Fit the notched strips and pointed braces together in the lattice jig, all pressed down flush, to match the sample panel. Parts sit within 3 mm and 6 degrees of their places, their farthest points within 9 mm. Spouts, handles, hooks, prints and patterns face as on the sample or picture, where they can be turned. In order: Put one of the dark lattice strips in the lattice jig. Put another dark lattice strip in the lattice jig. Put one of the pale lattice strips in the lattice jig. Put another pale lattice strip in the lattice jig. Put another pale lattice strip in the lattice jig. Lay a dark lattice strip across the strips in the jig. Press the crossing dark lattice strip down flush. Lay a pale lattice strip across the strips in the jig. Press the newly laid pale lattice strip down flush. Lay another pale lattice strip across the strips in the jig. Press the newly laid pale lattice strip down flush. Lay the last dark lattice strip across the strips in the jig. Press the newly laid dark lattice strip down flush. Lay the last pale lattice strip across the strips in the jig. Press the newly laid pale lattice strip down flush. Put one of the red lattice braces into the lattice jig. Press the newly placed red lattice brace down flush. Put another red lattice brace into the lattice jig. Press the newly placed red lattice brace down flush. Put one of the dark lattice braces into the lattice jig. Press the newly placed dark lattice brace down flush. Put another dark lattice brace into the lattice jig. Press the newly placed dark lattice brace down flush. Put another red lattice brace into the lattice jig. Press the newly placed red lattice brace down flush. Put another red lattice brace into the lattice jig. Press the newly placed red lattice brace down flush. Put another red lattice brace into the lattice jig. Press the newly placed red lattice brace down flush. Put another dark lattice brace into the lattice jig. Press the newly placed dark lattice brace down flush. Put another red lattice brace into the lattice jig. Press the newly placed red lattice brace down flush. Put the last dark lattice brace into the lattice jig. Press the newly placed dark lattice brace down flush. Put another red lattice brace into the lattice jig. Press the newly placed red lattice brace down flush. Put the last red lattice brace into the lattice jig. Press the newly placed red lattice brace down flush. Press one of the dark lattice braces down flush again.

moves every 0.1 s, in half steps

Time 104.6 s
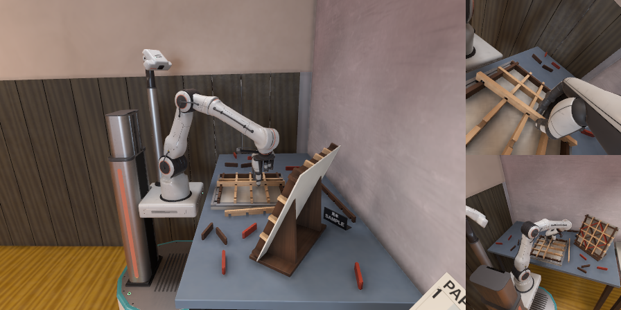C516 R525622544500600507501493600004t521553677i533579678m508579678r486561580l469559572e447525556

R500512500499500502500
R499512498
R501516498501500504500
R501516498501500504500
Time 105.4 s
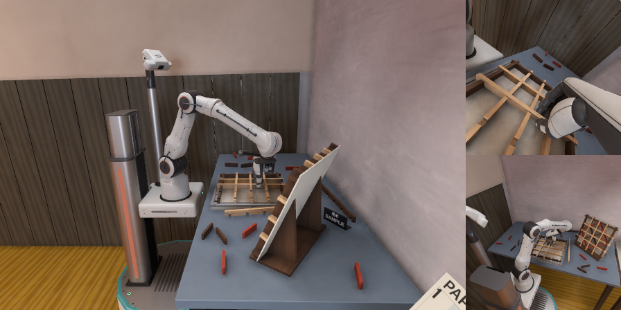C516 R525626544496600508502493600004t521553677i533579678m508579678r486561580l469559572e450526555

hold
Rt501521493i498490496m500490496
Rt500507498i499496499m500497499
Rt500499500i500501500m500501500
Rt500499500i500501500
Rt500499500i500502500m500502500
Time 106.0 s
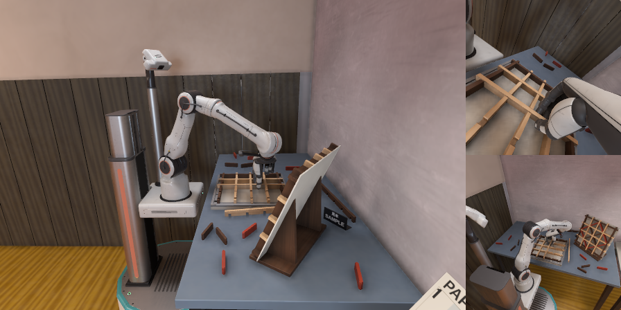C516 R525626544496600508502493600008t521552677i533581679m509580679r486561580l469559572e449526555

Rt500498500i500502500m500502500
Rt500498500i500503500m500503500
Ri500502500
Ri500501500r500500504l500499502
Rr500497508l501497508
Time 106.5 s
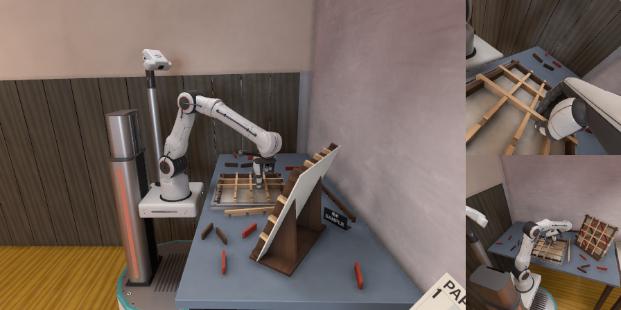C516 R525626544496600508502493600013t521549677i533584678m509584679r486561581l469559573e450526555

R498500501m500500499r500498505l501498506
R498488501r500497507
R498474501501500498500r500498506l501498504
R488468505501500496500r500499506
